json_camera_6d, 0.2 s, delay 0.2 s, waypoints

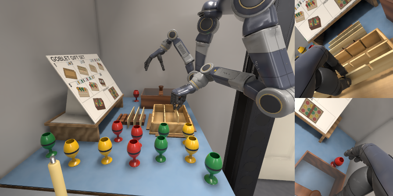R 51 -197 982, 1 95 31, -100 -2 9, 96, tips 15 -12 123, 21 106 124, 4 106 125, -13 107 122, -28 104 102. L 147 50 755, -17 94 30, 99 16 4, 0, tips 15 -37 124, 17 -51 125, 6 -44 68, -9 -40 61, -21 -39 55. Base. Camera 364, -1 -95 -30
{"right": {"position": [0.051, -0.197, 0.982], "rotation": [-0.093, 0.306, -0.947, -0.996, -0.017, 0.092], "gripper": 0.096, "thumb": [0.015, -0.012, 0.123], "index": [0.021, 0.106, 0.124], "middle": [0.004, 0.106, 0.125], "ring": [-0.013, 0.107, 0.122], "little": [-0.028, 0.104, 0.102]}, "left": {"position": [0.147, 0.050, 0.755], "rotation": [0.012, -0.299, 0.954, 0.986, 0.164, 0.039], "gripper": 0.000, "thumb": [0.015, -0.037, 0.124], "index": [0.017, -0.051, 0.125], "middle": [0.006, -0.044, 0.068], "ring": [-0.009, -0.040, 0.061], "little": [-0.021, -0.039, 0.055]}, "base": [0.000, 0.000, 0.000]}

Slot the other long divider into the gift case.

{"right": {"position": [0.050, -0.197, 0.982], "rotation": [-0.093, 0.306, -0.947, -0.996, -0.018, 0.092], "gripper": 0.096, "thumb": [0.015, -0.012, 0.123], "index": [0.021, 0.106, 0.124], "middle": [0.004, 0.106, 0.125], "ring": [-0.013, 0.107, 0.122], "little": [-0.028, 0.104, 0.102]}, "left": {"position": [0.148, 0.081, 0.765], "rotation": [0.013, -0.300, 0.954, 0.986, 0.164, 0.039], "gripper": 0.000, "thumb": [0.016, -0.045, 0.122], "index": [0.019, -0.043, 0.122], "middle": [0.006, -0.044, 0.069], "ring": [-0.010, -0.040, 0.062], "little": [-0.020, -0.039, 0.055]}, "base": [0.001, 0.000, 0.000]}
